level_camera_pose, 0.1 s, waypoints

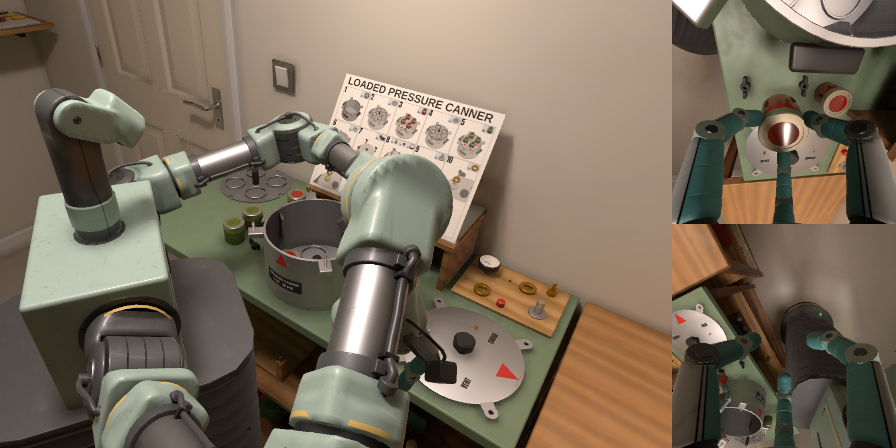R 57 444 330, 0 100 0, -100 0 -3, 59, tips 0 -38 146, 32 19 146, -32 19 146. L 126 634 715, 13 99 6, 5 -7 100, 50, tips 0 32 146, 29 -17 146, -29 -17 146. Base. Camera 771, 2 57 82, 100 -4 0
R514611332500600500400500497059t500500500i500500500m500500500 L531658429513599506505493600050t500500500i500500500m500500500 B500500500

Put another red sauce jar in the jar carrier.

R514611333500600500400500498059 L529649433513599506511493599036t500469485i462523476m538521478
